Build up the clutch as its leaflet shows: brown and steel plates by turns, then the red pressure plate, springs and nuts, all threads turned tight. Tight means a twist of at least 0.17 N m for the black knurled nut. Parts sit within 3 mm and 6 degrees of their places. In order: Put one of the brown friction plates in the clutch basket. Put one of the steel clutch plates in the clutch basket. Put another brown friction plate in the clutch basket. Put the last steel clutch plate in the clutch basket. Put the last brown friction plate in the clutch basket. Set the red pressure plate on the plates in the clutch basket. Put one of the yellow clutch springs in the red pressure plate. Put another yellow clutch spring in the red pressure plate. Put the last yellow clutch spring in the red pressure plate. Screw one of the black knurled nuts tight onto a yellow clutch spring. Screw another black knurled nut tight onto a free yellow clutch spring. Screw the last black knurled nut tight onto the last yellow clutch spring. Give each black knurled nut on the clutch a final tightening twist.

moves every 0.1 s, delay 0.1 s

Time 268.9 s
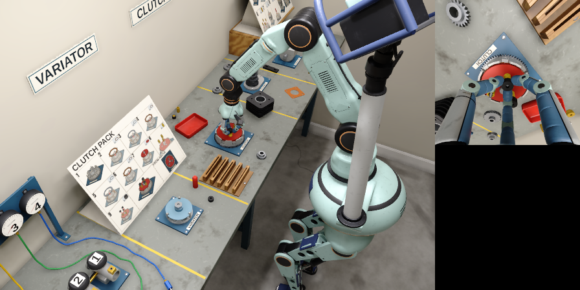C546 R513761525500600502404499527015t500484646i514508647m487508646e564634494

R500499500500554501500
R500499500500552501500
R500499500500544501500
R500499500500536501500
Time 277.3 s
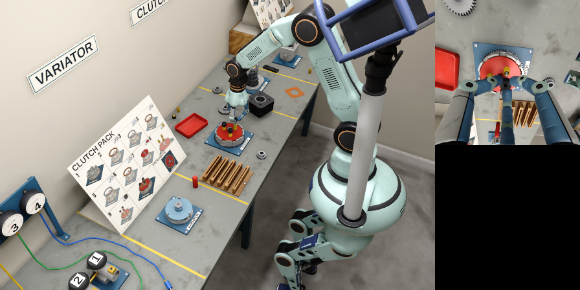C546 R519754535500600500562500422016t500482646i511506646m486508646e569631496

hold
hold
hold
Rt500513494i487490492m513490492
hold
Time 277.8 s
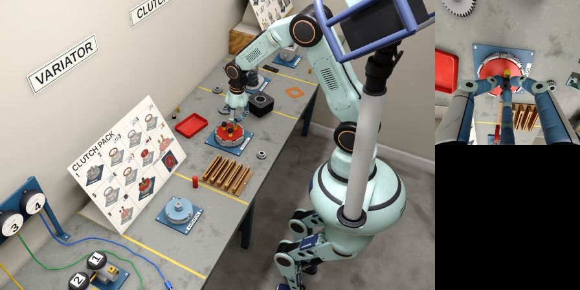C546 R519756535500600501562501422016t500482646i511506646m486508646e568632497

hold
R500502500
R502503500501500500500
R502504500
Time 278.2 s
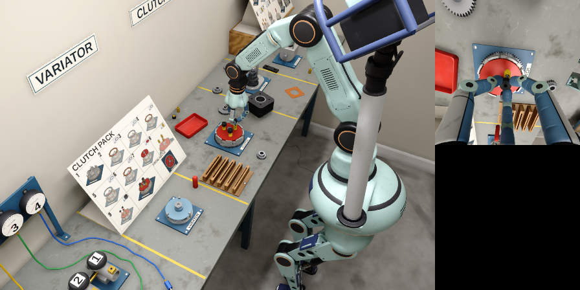C546 R519756535500600501562501422016t500482646i511506646m486508646e568632497

R501504500
R501504500
R500504500
R500504500
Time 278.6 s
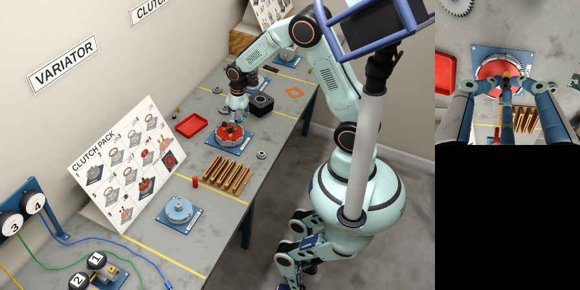C546 R519758535500600501562501422016t500482646i511506646m486508646e568632497

R500503500
R500503500
R500504500
R500503500
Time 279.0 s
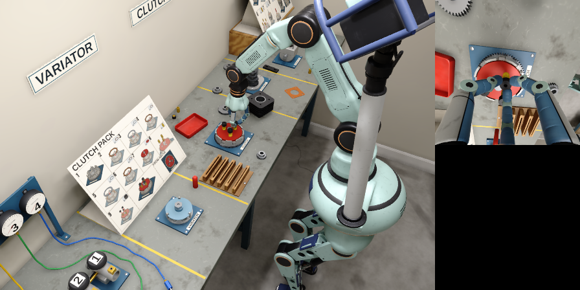C546 R519759535500600501562501422016t500482646i512506646m486508646e567633498

R500500500
Ri487490492m512489493
hold
hold
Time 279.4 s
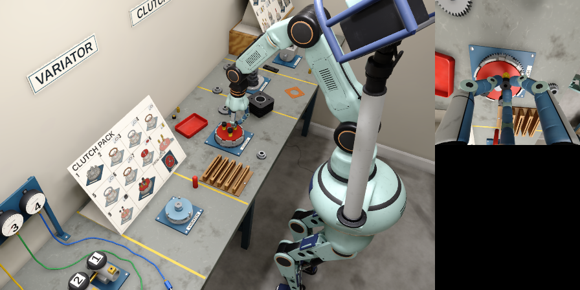C546 R519759535500600501562501422016t500482646i512506646m485507646e567633498

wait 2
R499500500500513501500
R499500499500529501500
R499500499500543501500t500514493
R499501499500553500500
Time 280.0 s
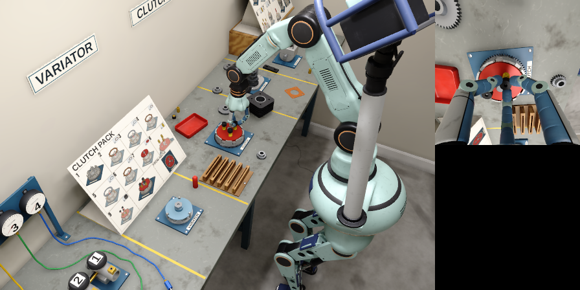C546 R519759535499600502538502407016t500482646i512505646m485507646e567633497

R499501499500557500500
R499500499500557501500
R499500499500558501500
R498501499499559501500
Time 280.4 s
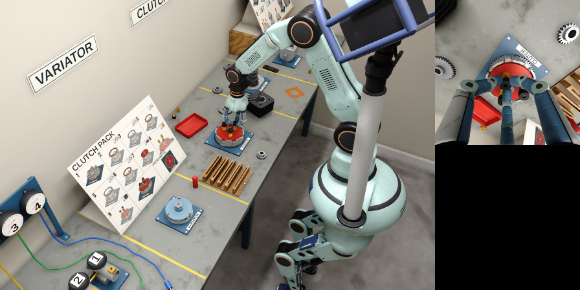C546 R519759534499600502457502410016t500482646i512505646m485507646e567633497

R498501499499559501500
R499500500500558501500
R499500500500559501500
R499501500500559501500i489491492m513489491
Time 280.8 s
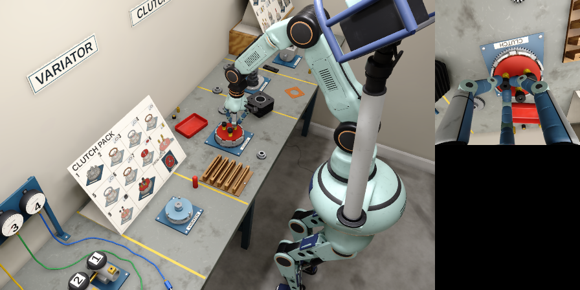C546 R518759534499600502403500475016t500482646i511506646m485507646e567633497

R499501501500558501500
R499500501499558501500
R499500501499558501500
R500500501500558501500
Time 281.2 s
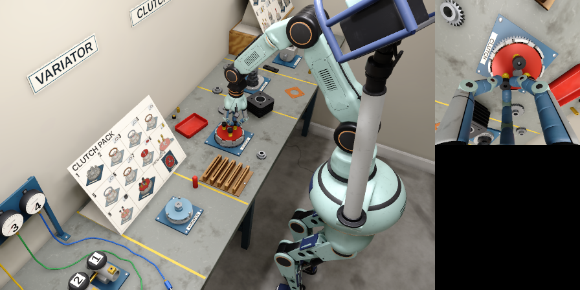C546 R518760535500600501419499558016t500482646i511506646m485507646e566634498

R500500500500558501500
R500500500500558501500
R500500500500558501500
R500500500500558501500
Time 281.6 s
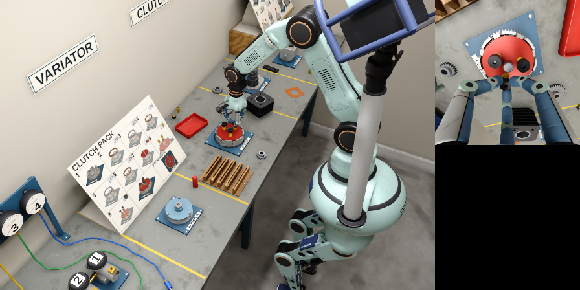C546 R518760536500600502481498598016t500482646i511506646m485508646e566634498

R501500500500558501500
R501500500500558501500
R501500500500558501500
R500500500500558501500
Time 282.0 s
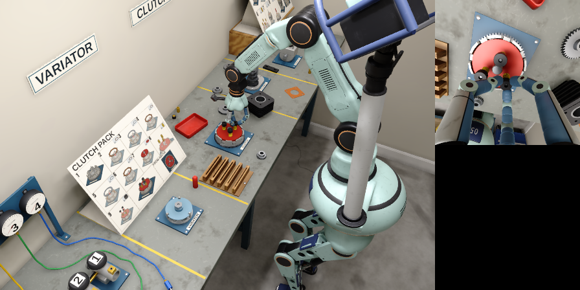C546 R519760536500600502570499572016t500482645i512506646m485508646e567634498

R500500499500559501500
R501500499500558501500
R501500499500558501500
R500500499500554501500
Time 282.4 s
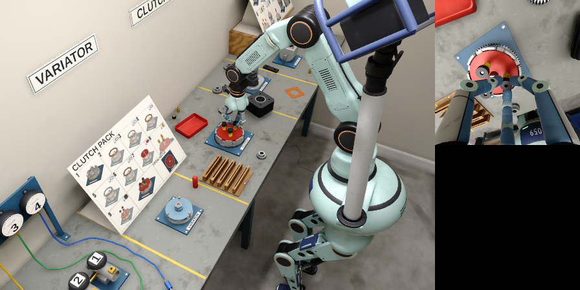C546 R519760536500600501600500504016t500482646i513506646m485508646e567634498

R500500499500534501500
hold
R500500500500502500500t500511495i489493494m510490494
Rt500509496i492495496m508491495
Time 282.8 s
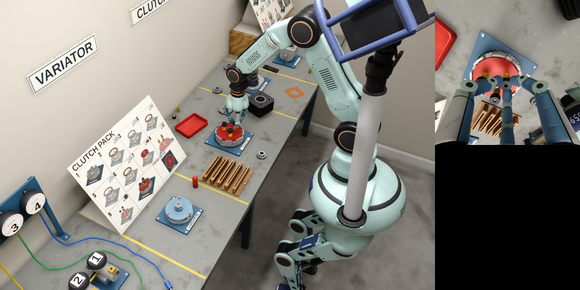C546 R519760535499600501589501454016t500482646i513506646m485508645e567633498

hold
R500500500500499500500t500508496i494496497m506493496
R499500500500492500500t500503499i498498499m502498499
R499500500500481500500t500499500i501500500m499501500
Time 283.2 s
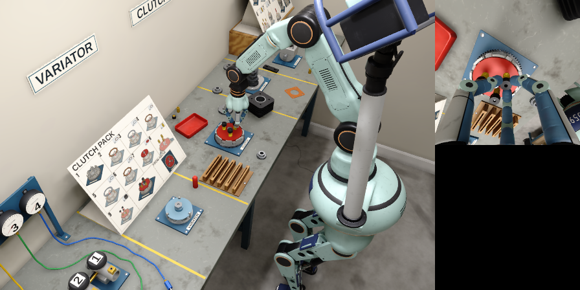C546 R519760535499600501589501455017t500482646i513506646m485508646e567633498

R499500500500464499500t500497500i502501500m498501500
R499500500501449499500
R499500499501442499500
R499500499500441499500t500502500
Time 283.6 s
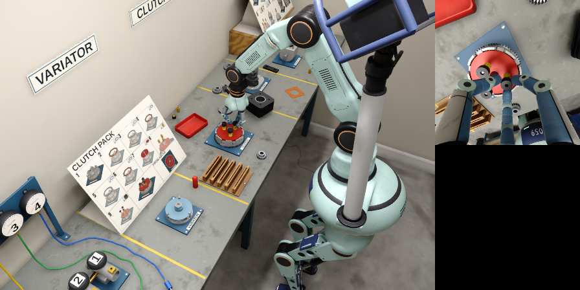C546 R519760535500600502600500503022t500479646i515508647m484509646e567633498

R499500500500440499500t500502500i500499499
R499500500500440499500
R499500499500440499500
R499499499500440499500i499498499
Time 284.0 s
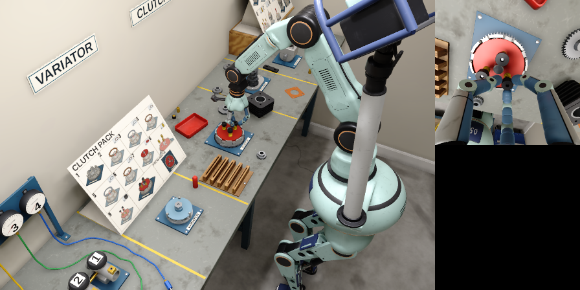C546 R519760535500600502552498585021t500481646i516508646m483509646e567633498

R500499500500440499500
R500500500500440499500
R500500500500440499500
R500500500500440499500
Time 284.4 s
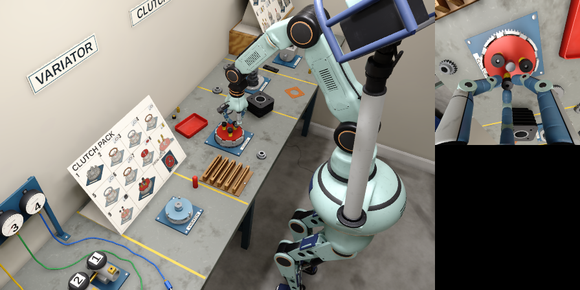C546 R518759535499600502466498594021t500481646i516507646m483509646e567633498

R500500500500439499500
R500500500500440499500
R500500500500440499500
R500500500500439499500i499500500
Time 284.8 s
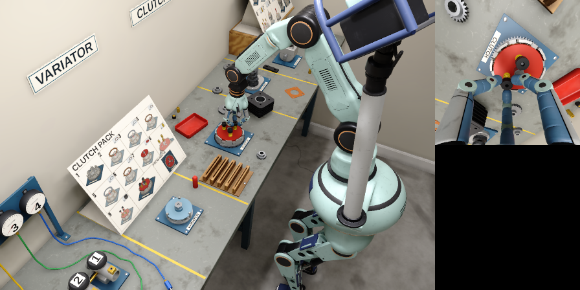C546 R518759535499600502405499533021t500481646i515507646m483509646e567633498

R500500500500440499500
R500500500501440499500
R500500500501440499500
R500500500500439499500
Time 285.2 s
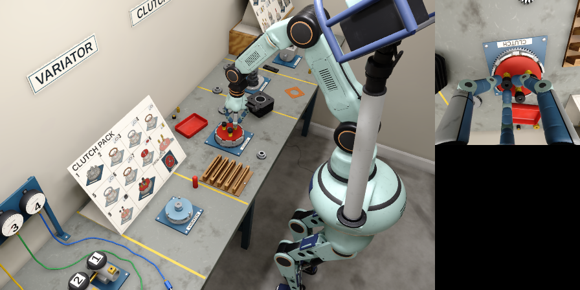C546 R518759535499600502415500447021t500481646i515508646m483509646e567633498

R500500500500439499500
R500500501500440499500i500499500
R500500500500441499500
R500500500501439499500
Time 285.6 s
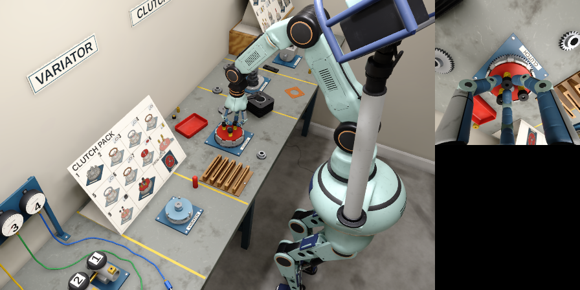C546 R518759535500600501489501401022t500480646i516508647m483509646e567633498

R500501500501440499500
R499501500500444499500
R499501500500465500500i498498500
R500501500500487500500i498498499
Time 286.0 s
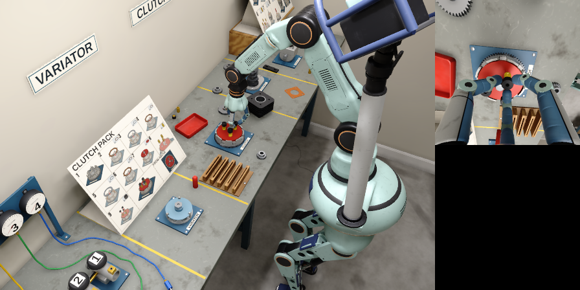C546 R518760535500600502565501424022t500481646i516509647m483509646e567634498

hold
hold
R499500500500503500500t500503501i498499500m503499501
R499500500500507500500i499500500
